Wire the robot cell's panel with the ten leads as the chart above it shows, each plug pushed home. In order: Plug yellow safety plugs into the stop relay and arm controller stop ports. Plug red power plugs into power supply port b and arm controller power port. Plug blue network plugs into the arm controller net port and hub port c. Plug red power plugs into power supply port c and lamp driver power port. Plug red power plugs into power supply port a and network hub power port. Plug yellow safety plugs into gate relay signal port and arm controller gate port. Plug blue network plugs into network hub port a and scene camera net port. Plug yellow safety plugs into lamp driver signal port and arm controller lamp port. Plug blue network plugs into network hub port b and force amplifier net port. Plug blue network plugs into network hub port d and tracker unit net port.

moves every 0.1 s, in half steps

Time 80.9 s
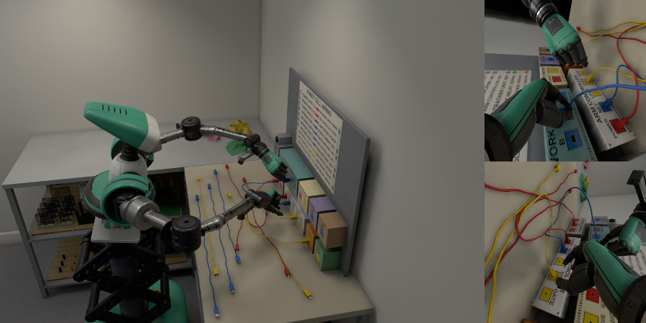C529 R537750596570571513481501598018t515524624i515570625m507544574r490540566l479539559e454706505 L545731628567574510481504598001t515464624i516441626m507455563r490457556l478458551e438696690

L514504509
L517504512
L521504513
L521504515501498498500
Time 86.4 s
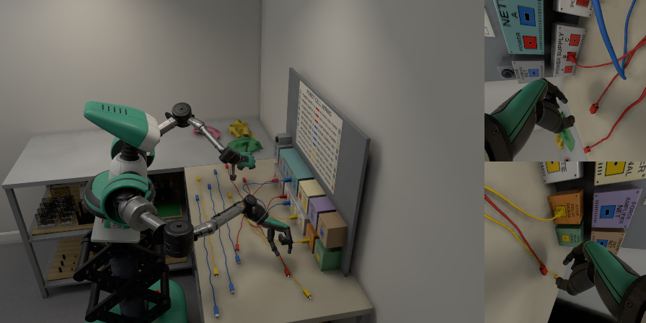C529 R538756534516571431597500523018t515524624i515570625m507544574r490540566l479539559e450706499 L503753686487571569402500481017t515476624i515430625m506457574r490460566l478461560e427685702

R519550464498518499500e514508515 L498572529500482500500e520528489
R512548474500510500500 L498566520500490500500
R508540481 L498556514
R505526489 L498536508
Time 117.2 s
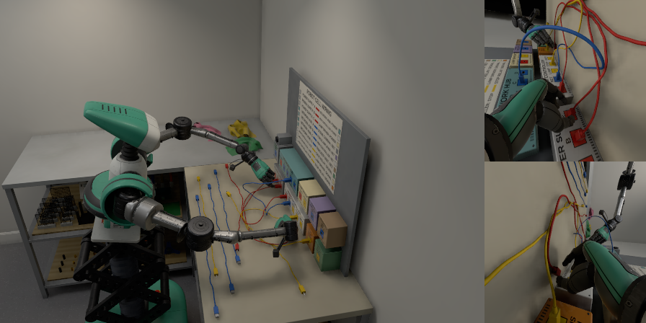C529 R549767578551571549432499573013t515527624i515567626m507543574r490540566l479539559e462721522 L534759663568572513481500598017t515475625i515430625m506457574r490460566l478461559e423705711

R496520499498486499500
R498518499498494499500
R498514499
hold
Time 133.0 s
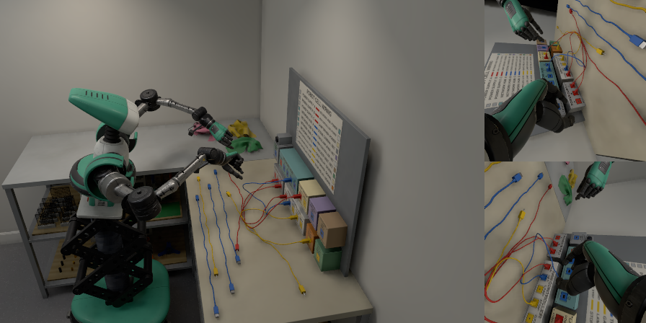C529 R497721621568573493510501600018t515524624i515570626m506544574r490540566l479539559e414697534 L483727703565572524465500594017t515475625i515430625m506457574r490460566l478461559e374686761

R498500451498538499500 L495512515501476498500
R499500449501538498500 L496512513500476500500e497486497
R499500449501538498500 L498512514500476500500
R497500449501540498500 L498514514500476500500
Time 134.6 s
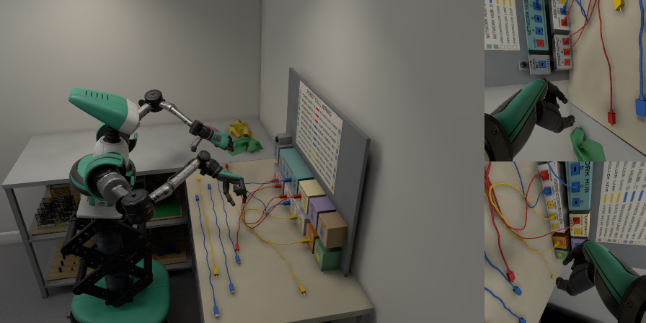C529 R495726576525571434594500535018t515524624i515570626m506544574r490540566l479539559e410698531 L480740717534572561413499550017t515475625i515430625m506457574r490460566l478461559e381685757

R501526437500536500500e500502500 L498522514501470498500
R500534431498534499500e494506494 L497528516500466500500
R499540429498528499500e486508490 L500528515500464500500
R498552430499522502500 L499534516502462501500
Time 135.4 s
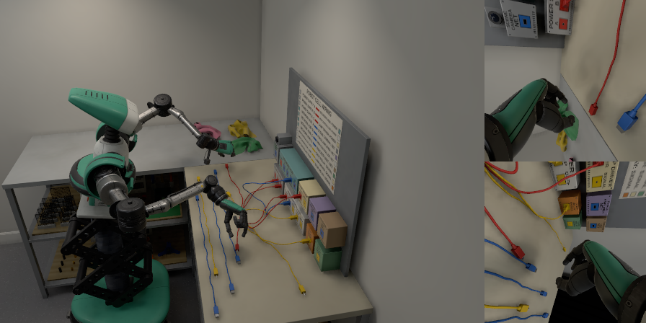C529 R494747550504571430600500506018t515524624i515570626m506544574r490540566l479539559e404704526 L478753724501571570400500501017t515475625i515430625m506457574r490460566l478461559e395689746

R497578495 L501538511502472501500
R496566520 L501536509500480500500
R495548549 L500532508500488500500
R494534565e540502527 L498528506500494500500
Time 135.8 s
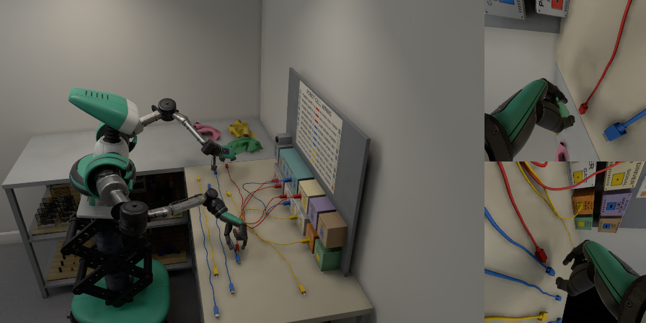C529 R494761553505571430600500507018t515524624i515570626m506544574r490540566l479539559e406707528 L478761726489571570401500485017t515475625i515430625m506457574r490460566l478461559e400693742

R496522566e544496533 L499522504
R498514554 L497518501e503502497
R498508533 L498510499
R497504516 L500502500
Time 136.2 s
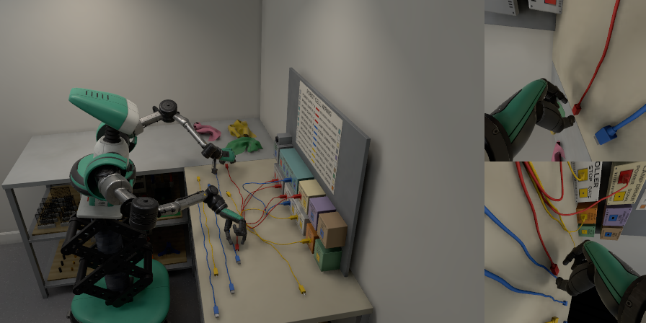C529 R493765565505571430600500507018t515524624i515570626m506544574r490540566l479539559e413707533 L478764726489571570401500484017t515475625i515430625m506457574r490460566l478461559e401694742

R498500506
L500500500
hold
hold
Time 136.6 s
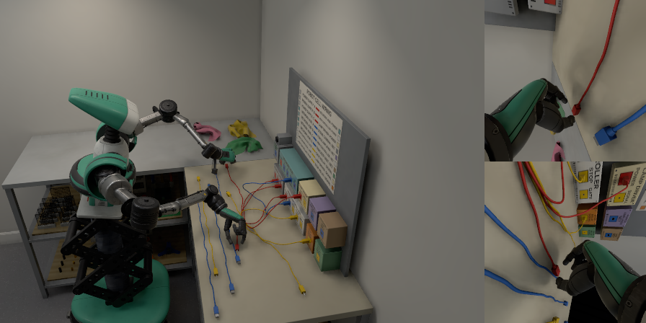C529 R493765565505571430600500507018t515524624i515570626m506544574r490540566l479539559e414707533 L478765726489571570401500484017t515475625i515430625m506457574r490460566l478461559e401694742

R501500498500502500500t500501501i500496500 L498502499
R501504498500504500500t500503501 L496506499500502500500
R502510501500504500500t500501500i500498499 L494510498500504500500
R504516501498504499500t500509498i501491498m500500499r500500499 L494510498
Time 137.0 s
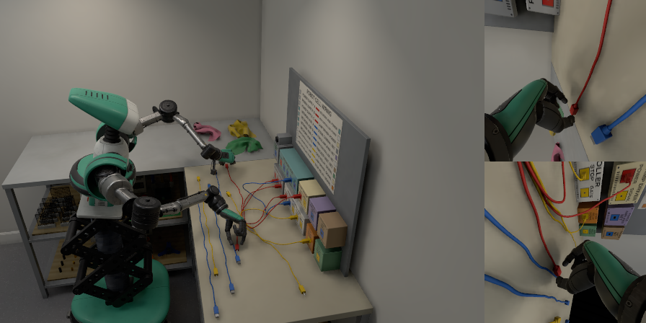C529 R493767565503571430600500504014t515526624i515566625m506544575r490540566l479539559e415707534 L477766726490571570401500486017t515475625i515430625m506457574r490460566l478461559e401695742

R511514499t500502500i500499500m500500499r500500501 L496506499
R516510501m500499500 L498502499
R516506501i499504501m500500501r500500501 L500504500
R513506500 L499508502
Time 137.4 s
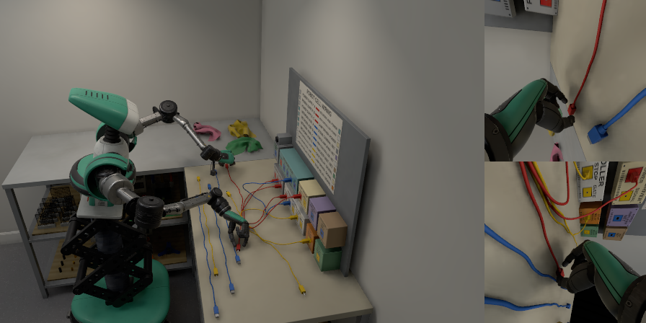C529 R496769565503570429600500504012t515528625i515565625m506543575r490540566l479539559e417708536 L477767726490571570401500486017t515475625i515430625m506457574r490460566l478461559e401695742

R506506500i500501500 L499514502
R502508501 L500516500
R500508500 L500514500
L500508500
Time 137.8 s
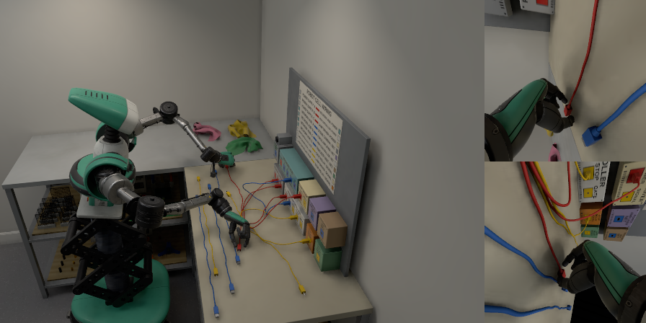C529 R497770565503570429600500504012t513527625i515565625m506544575r490540566l479539559e418708537 L477770726490571570401500486017t514475625i515430625m506457574r490460566l478461559e401697742

L500506500500502500500t501501500
Rt503501500
Rt504501500
Lt502501500
Rt503504500i500497500 Lt502497500i500502500
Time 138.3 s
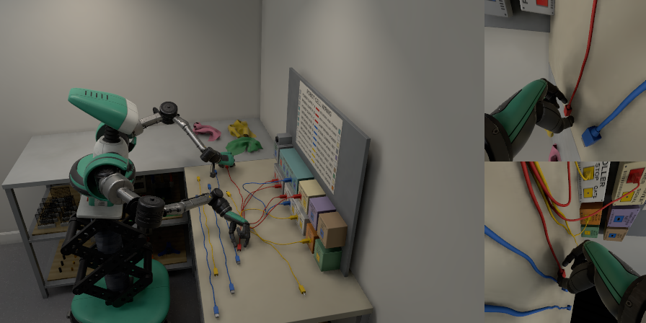C529 R497770565503570429600500504012t513527624i515566625m506544575r490540566l479539559e418708537 L477770726491570570401500487017t514476624i515430625m506457574r490460566l478461559e401697742

R499502496502504501500t502506500i500495500 L500502500t502495500i501504500
R497500495502508501500i500495500 L500500500
R499500496t502507500i500494500 Lt501495500i500505500
R501500496t502507500i501495500 Lt501495500i500505500
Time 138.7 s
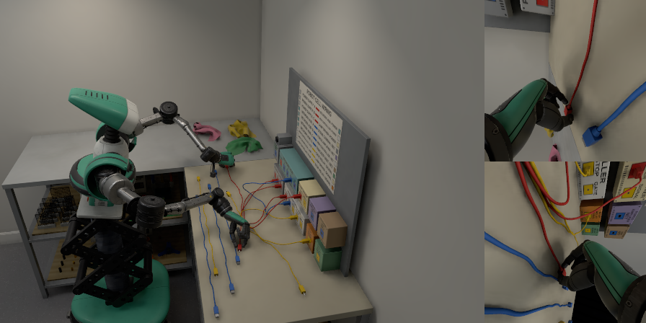C529 R496769565500571429600500500005t513531625i516560626m506544575r490540566l479539559e418708537 L477770726491571570401500487011t514471624i515433625m506457574r490460566l478461559e401697742

Rt502507500i501494500 Li500505500
Rt502507498i501495498m500500499 Lt501495500i501506500
Rt503513496i502488496m500500497r500500498l500500499 L500500500t501495500i501506500
Rt503519494i503482494r500500497l501500497 Lt501495500i501506500
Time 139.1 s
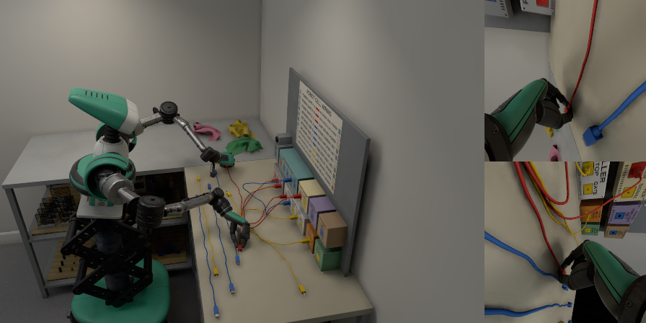C529 R496769565500571429600500500003t513533625i516558626m506544573r490540565l479539559e418708537 L477770726491571570401500487004t515466625i515438626m506457574r490460566l478461559e401697742

Rt503519494i503482494m500500497 Lt500495500i501507500
Rm500500497r500500497 Lt501495498i501507498
Rt503519494i502482493m500500497r500500497l500500498 Lt501490496i502512495m500500497r500500498l501500498
R498498499t503520494i502481493m500500497l500500498 L498500499t502484494i503517493r500500497
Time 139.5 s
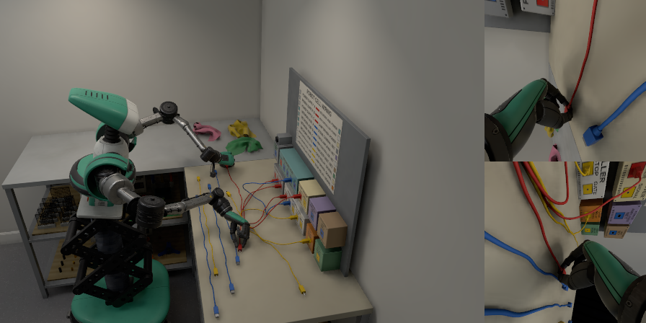C529 R496769565500571429600500500002t513534625i516558626m506544569r491540562l479539555e418708537 L477770726491571570401500487002t515465624i516440626m506457573r490460565l479461558e401697742

R497488501500496500500m500500497r500500497l500501498 L499492497500504500500t502486495i503514495m500500497l501500497
R498466508500488500500 L499476496500512500500t502484495i503515495m500500497r500500497
R495442515500478500500t504520493m500500497r500500497l500501498 L500458494500518500500t501489497i501511497m500500497r500500497l501500498
R494424521500470500500 L497446491500526500500t501494498i500507498m500500497l500500498e472466523
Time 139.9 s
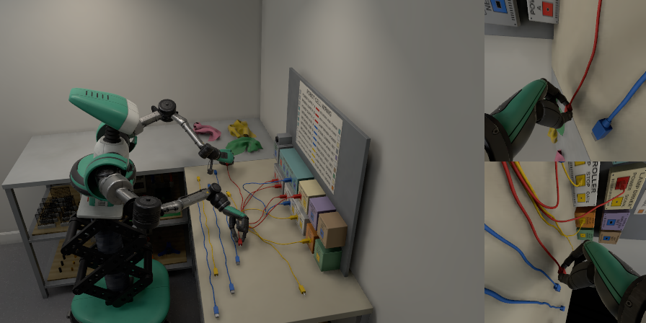C529 R496761567508571430599500511002t513534625i516558626m507544566r491540559l479540553e415707534 L477764725497571571400500496002t515465624i516440626m506457569r490460561l479461556e399694744

R490420524500464500500m500500497r499501498l500501498 L497442489500530500500m500500497r500500497l500500498e464464529
R491424529500462500500 L497442489500532500500m500500497l500500498e461470530
R492430533500462500500 L497446489501534498500m500500497r500499498l500499498e459474531
R493436537500462500500m500501498r500501499l500501499 L496452486500534500500
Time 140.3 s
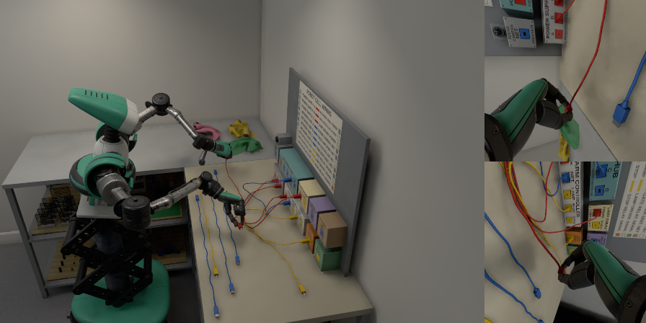C529 R495746573526571434593500538002t513534625i516558626m507544564r490541557l478541552e408703529 L477752722515570570402500520002t515466624i516440626m507456566r490460559l479460553e391688750

R492440539500462500500 L498452485500534500500t501492498m500499498
R491446541500460500500 L499454483500534500500r499499499l500499499
R492446546500460500500r500502499 L500454481498532499500
R491450550500462500500 L498456479498532499500r500499499
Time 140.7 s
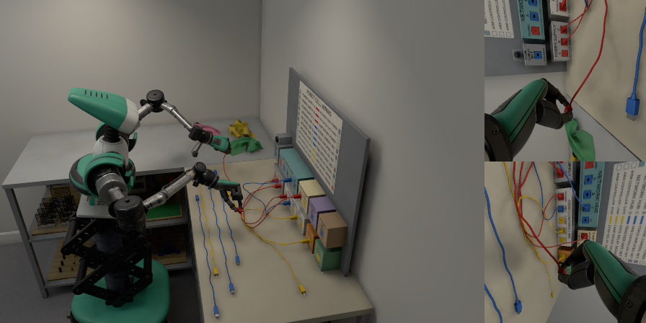C529 R494734583544570444578501562002t513534625i516558626m507545563r490542556l478542551e404701526 L477743718531571564410500543003t515466624i516440626m507455564r490459558l478459552e383685755

R490454551500462500500 L498456479500534500500
R492456554502460501500 L499458477500534500500
R493460556502460501500 L500460473500534500500
R492462558502460501500 L500464466500534500500t501490497i501509497r499499499e482486503
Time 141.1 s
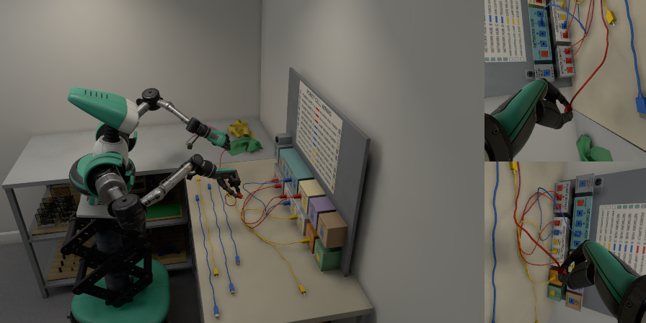C529 R493726595558571459558501582002t513534625i516558626m507545563r490543556l478542551e403700526 L478735712545570555423500564003t515466624i516440626m507455564r490458557l478459552e377684758

R494468561500462500500e508488507 L500468465500532500500t501492498i501508498e487488500
R494470561500462500500 L501472463500532500500i501507498e489490501
R495470563501462498500 L503474463500534500500
R494474565502460501500 L504480461500534500500i501508497
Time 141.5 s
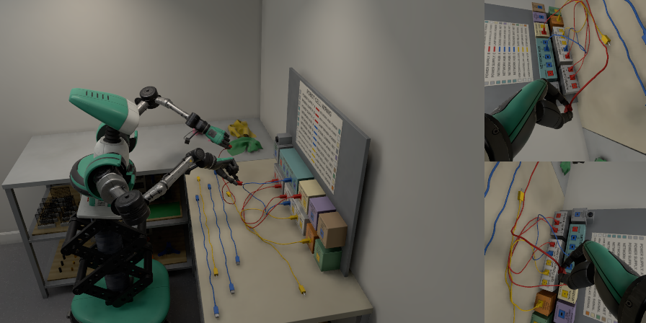C529 R492720609567570476533501594002t513534625i516558626m507545563r490543556l478542551e406697528 L479729704557570543440500580003t515466624i515440626m507455564r490457557l478459552e375681759

R495478563502460501500 L505486458500534500500t501490497i501510497m500500499
R497482564502460501500 L505492456499534502500t501489496i502511496l500500499
R499486565500462500500 L507496456499534502500t501490497i501509497
R498488566500462500500t503519493 L509502457498534499500t501489496i502511496
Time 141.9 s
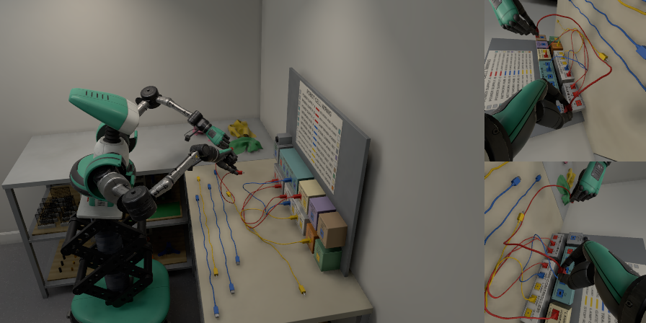C529 R491716623571571496505501600002t513534625i516558626m507545563r490543556l478542551e411695532 L481728694565571528462499592002t515465624i516440626m507455563r490457556l478459551e377681757

R499488571500462500500 L511508457498532499500t501487496i502512496e520502489
R504494576502468501500 L515518457500528500500t502486495i503514495e528504485
R509498580502474501500 L519524458500522500500t502488496i502512496r500499499e534512483
R514504576500484500500 L521530465500514500500t502486495i502514495e535512482
